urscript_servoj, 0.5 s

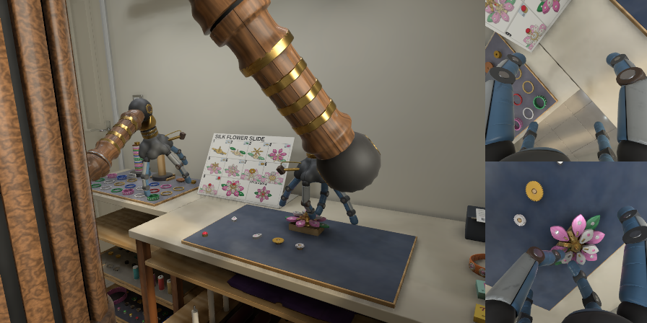R joints 52 37 -81 94 37 -98 41, 647 -234 80, 0 0 -100, 99 -15 0, 14, tips 0 -17 179, 126 0 171, 0 17 178, -126 0 171. L joints 6 0 10 120 5 -100 76, 582 354 144, 34 0 -94, 0 -100 0, 195, tips 0 110 179, 110 0 179, 0 -110 179, -110 0 179. Torso joints 491. Base. Camera -298 -603 470, 81 55 -21, 55 -83 -4
servoj([0.9145, 0.6501, -1.4111, 1.6325, 0.6468, -1.7136, 0.7118]) # right
rq_move(237) # right
set_thumb([0.000, -0.017, 0.179]) # right
set_index([0.126, 0.000, 0.171]) # right
set_middle([0.000, 0.017, 0.178]) # right
set_ring([-0.126, 0.000, 0.171]) # right
servoj([0.1068, -0.0048, 0.1666, 2.0965, 0.0945, -1.7516, 1.3296]) # left
rq_move(0) # left
set_thumb([0.000, 0.110, 0.179]) # left
set_index([0.110, 0.000, 0.179]) # left
set_middle([0.000, -0.110, 0.179]) # left
set_ring([-0.110, 0.000, 0.179]) # left
set_torso([0.491])
set_base([0.000, 0.000, 0.0000])

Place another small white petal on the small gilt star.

servoj([0.9153, 0.6645, -1.4166, 1.6449, 0.6623, -1.7214, 0.7258]) # right
rq_move(255) # right
set_thumb([0.000, -0.013, 0.177]) # right
set_middle([0.001, 0.011, 0.175]) # right
set_base([0.000, 0.000, 0.0001])
